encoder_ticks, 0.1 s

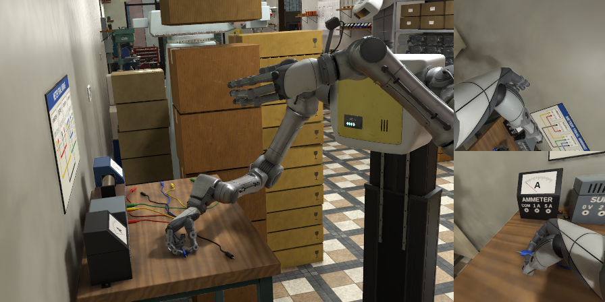R joints 5 28 -15 104 19 -49 67, 637 -293 4, 31 56 -77, 88 -48 0, 0, tips 18 38 122, 20 61 123, 7 47 74, -11 44 66. L joints 59 44 -17 108 -119 59 -66, 646 21 540, 19 -98 -8, -95 -20 24, 104, tips 9 10 133, 25 -112 135, 7 -113 135, -11 -113 131. Torso joints 796. Base. Camera 1360 723 656, -65 -72 -27, -73 68 -6
2108,2369,1879,3236,2259,1487,2810,0,18,38,122,20,61,123,7,47,74,-11,44,66,2718,2551,1850,3278,690,2715,1301,104,9,10,133,25,-112,135,7,-113,135,-11,-113,131,796,0,0,2048

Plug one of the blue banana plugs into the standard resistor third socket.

2108,2369,1880,3238,2259,1485,2810,0,18,48,118,21,50,118,7,47,73,-11,44,64,2718,2551,1850,3278,690,2715,1301,104,9,10,133,25,-112,135,7,-113,135,-11,-113,131,796,0,0,2048
